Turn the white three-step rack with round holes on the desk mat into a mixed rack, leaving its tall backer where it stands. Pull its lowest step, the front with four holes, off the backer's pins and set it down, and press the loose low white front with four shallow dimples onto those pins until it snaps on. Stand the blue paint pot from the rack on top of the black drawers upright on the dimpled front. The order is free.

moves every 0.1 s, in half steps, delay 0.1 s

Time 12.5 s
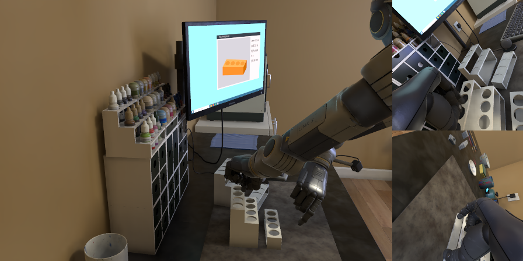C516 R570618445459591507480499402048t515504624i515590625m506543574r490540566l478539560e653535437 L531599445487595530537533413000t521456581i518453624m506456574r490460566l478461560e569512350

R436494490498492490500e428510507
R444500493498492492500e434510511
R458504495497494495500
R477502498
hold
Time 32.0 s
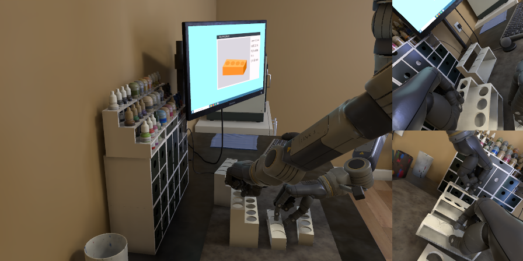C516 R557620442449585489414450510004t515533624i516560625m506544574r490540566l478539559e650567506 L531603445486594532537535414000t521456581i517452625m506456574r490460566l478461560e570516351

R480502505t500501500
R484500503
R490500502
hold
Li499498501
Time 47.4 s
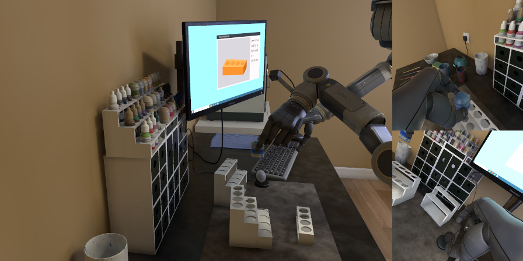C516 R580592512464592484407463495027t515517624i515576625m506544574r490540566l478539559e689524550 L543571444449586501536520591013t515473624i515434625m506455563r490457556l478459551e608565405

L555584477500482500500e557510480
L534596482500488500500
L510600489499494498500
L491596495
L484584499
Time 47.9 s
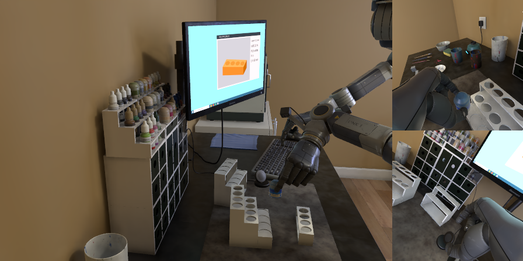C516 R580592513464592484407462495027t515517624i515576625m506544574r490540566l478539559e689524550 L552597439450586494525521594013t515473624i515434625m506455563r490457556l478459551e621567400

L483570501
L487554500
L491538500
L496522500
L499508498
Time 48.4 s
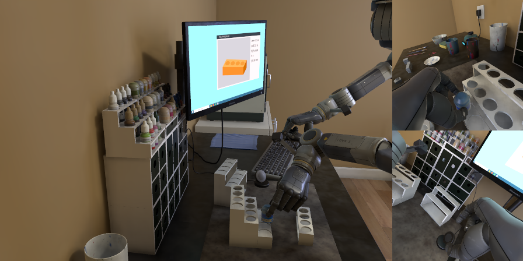C516 R580592513464592484407462495027t515517624i515576625m506544574r490540566l478539559e689524550 L548613440450586494526521594013t515473624i515434625m506455563r490457556l478459551e620567402

hold
hold
hold
L498502496506500499500
L496506495511500499500
L496508495511500499500
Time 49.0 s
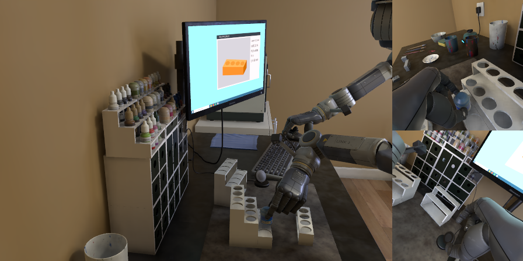C516 R580592513464592484407462495027t515517624i515576625m506544574r490540566l478539559e689524550 L548614440450587497526518595013t515473624i515434625m506455563r490457556l478459551e620567402

L496510495509500500500
L498510496
L501508497
hold
hold
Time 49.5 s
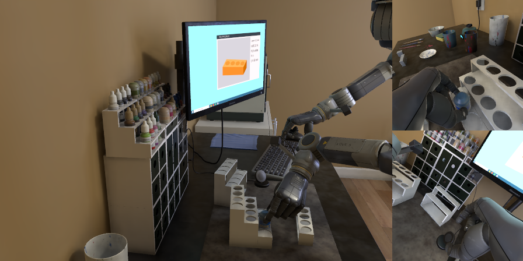C516 R580592513464592484407463495027t515517624i515576625m506544574r490540566l478539559e689524550 L547617439451587501526513596013t515473624i515434625m506455563r490457556l478459551e621567400

hold
Lt500492498i501507498
Lt500501500i500501500
Lt500502500i500499500
Lt500503500i500497500
Lt500503500i500496500
Lt500506500i500493500m500501503r500501502l500501502
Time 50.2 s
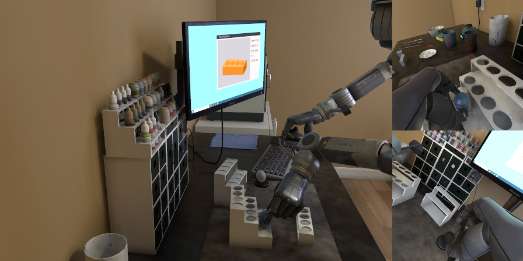C516 R580592513464592484407462495027t515517624i515576625m506544574r490540566l478539559e689524550 L547617439450587501526513596017t515476624i515432625m506455563r490457556l478459551e621567400

Lm500500506r500500504l500501504
Lm500500506r500501504l500501503
Lm500500506r500502506l501501505
Lm500501505r500502505
L505492497m500501504r500501504l501501504
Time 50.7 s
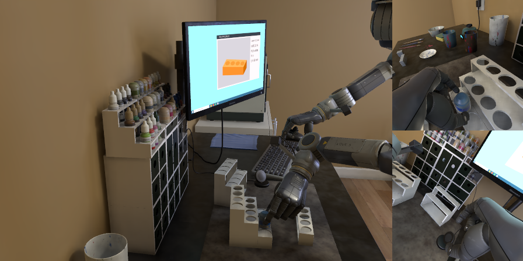C516 R580592513464592484407462495027t515517624i515576625m506544574r490540566l478539559e689524550 L547617439450587501526513596026t515481624i515425625m506456570r490458561l478460555e621567400

L510478498m500500503r500500502l500500502
L517464494500502500500r500500502l500500501
L522450490500506500500
L526438479500516500500
L528432465500528500500
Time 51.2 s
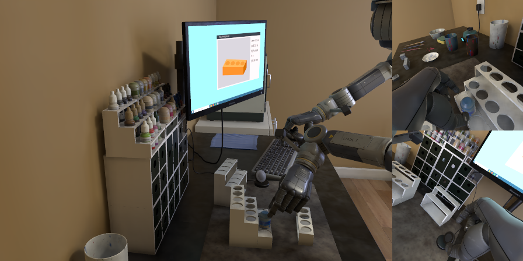C516 R580592513464592484407463495027t515517624i515576625m506544574r490540566l478539559e689524550 L550609439451587502528513595026t515482624i515425625m506456574r490460566l479461559e623568397

L529432458500532500500
L525438460501530502500
L520450467501526502500
L514462474500520500500
L510476484498514501500
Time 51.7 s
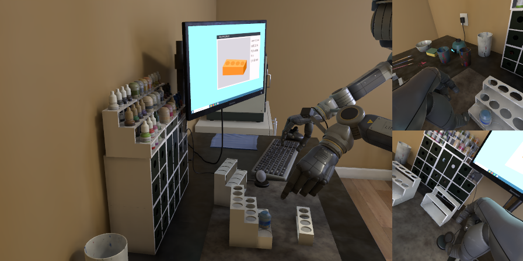C516 R580592512464592484407462495027t515517624i515576625m506544574r490540566l478539559e689524550 L557592430453587516552513585026t515482624i515425625m506456574r490460566l479461559e638565381

L504490494
hold
hold
hold
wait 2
L502502499
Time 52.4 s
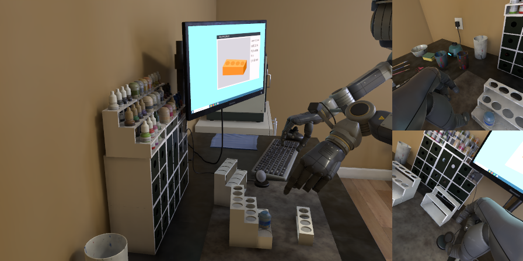C516 R580592512464592484407462495027t515517624i515576625m506544574r490540566l478539559e689524550 L558589428454587518557514581026t515482624i515425625m506456574r490460566l479461559e641564377

hold
hold
hold
hold
hold
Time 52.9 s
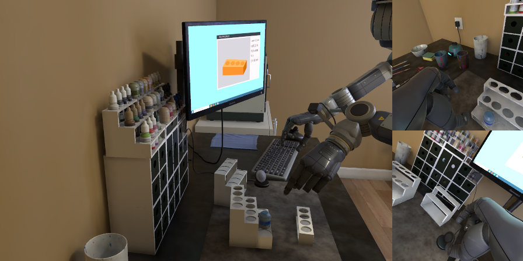C516 R580592512464592484407462495027t515517624i515576625m506544574r490540566l478539559e689524550 L558590428454587518557514581026t515482624i515425625m506456574r490460566l479461559e641564377

hold
hold
hold
hold
hold
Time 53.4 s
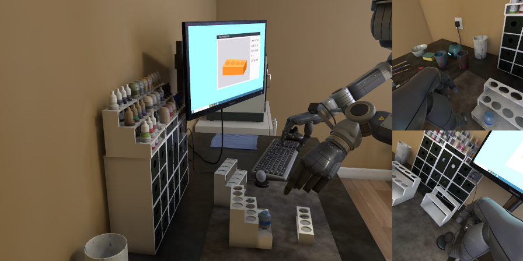C516 R580592512464592484407462495027t515517624i515576625m506544574r490540566l478539559e689524550 L558590428454587518557514581026t515482624i515425625m506456574r490460566l479461559e641564377

done
